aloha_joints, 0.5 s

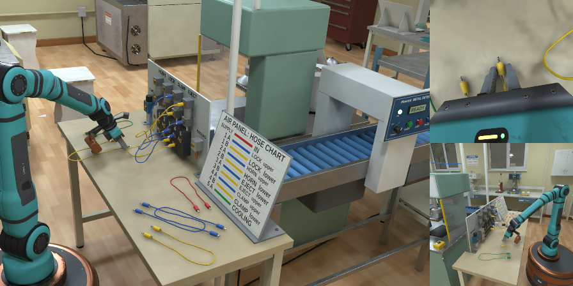R joints -21 -4 127 -30 36 -122, 624 146 16, 47 -14 -87, -28 -96 0, 22. Camera -533 -1411 984, 68 59 -44, 68 -73 5
[-0.366, -0.065, 2.217, -0.520, 0.636, -2.121, 0.20]

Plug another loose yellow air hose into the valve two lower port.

[-0.340, -0.075, 2.168, -0.457, 0.678, -2.200, 0.00]
